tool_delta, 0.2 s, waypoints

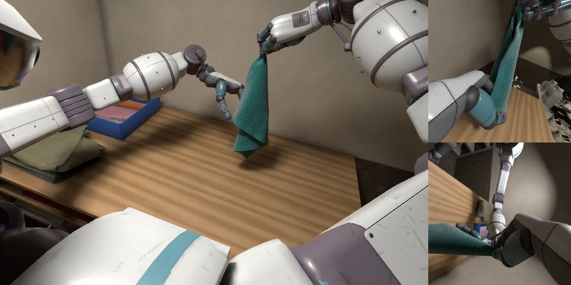R 176 200 779, -27 63 73, -94 -1 -34, 0, tips 27 49 153, 30 68 156, 7 55 152. L 105 427 769, 17 64 -75, -97 -1 -23, 20, tips 21 -38 153, 30 -78 154, 6 -79 154. Base. Camera 683, 5 58 81, 100 -9 0

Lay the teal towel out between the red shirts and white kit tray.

R500500500t499532485i498472487m500494496 L500500499500500500501t500501500i500500500m500500500 B500500500
